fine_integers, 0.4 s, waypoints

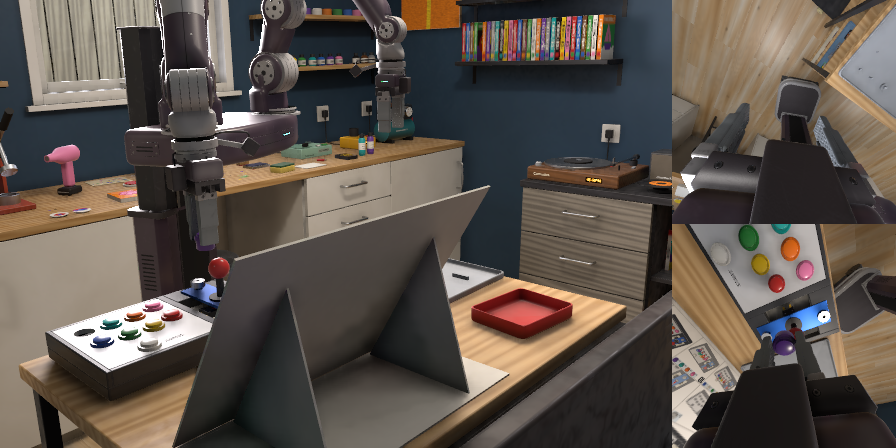R 298 -518 990, 1 1 -100, -83 56 -1, 32. L 380 190 1087, 0 0 -100, 0 -100 0, 94. Base. Camera 886 -1358 1263, -38 89 -25, 92 39 -3
29764,-51805,99039,-14680,27610,-23,3203,37955,18980,108704,-31410,2,32,9400,0,0,0

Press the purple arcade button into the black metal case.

20362,-62934,97896,-14754,27756,-111,0,37927,18940,108721,-31395,1,26,9400,5,6,-1
